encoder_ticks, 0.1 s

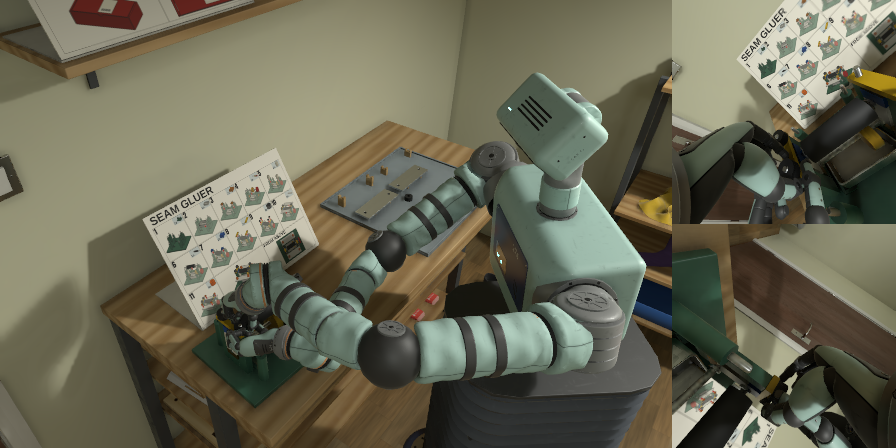R joints 72 -4 -57 53 8 -107 43, 627 12 149, 45 -86 -25, 89 46 1, 22, tips 13 16 104, 13 62 105, 6 37 62. L joints 97 34 -89 71 97 -50 41, 626 4 155, 0 0 -100, -82 58 0, 19, tips 13 -17 104, 13 -61 105, 6 -36 62. Torso joints 256. Base. Camera 463 763 992, -3 -79 -61, -100 4 0
2863,2002,1396,2650,2142,826,2542,22,13,16,104,13,62,105,6,37,62,3155,2440,1032,2853,3147,1479,2516,19,13,-17,104,13,-61,105,6,-36,62,256,0,0,2048

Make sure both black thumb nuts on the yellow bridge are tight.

2852,2076,1338,2768,2182,854,2521,22,13,16,104,13,62,105,6,37,61,3176,2434,998,2863,3100,1464,2659,20,13,-16,104,12,-62,105,6,-36,62,256,0,0,2048
